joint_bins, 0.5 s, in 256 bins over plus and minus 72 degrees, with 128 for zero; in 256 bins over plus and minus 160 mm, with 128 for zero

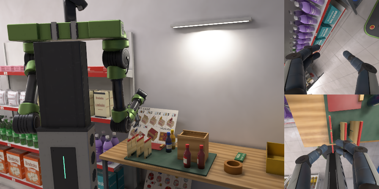R joints 15 -2 118 41 -105 112, 443 -248 992, 0 0 -100, -38 -93 0, 20, tips 0 -19 146, 12 18 147, -12 18 147. L joints 8 -43 142 0 -106 0, 258 246 968, 54 8 -84, -83 -12 -54, 59, tips 0 39 145, 12 -38 146, -12 -38 146. Torso joints 736. Base. Camera -1181 -481 1487, 98 10 -16, 9 -100 -3

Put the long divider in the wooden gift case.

128 125 119 126 137 120 28 128 131 127 128 124 128 128 124 128 127 128 128 128 128 129 121 128 128 128 128 128 128 128 128 128 128 128 128 128
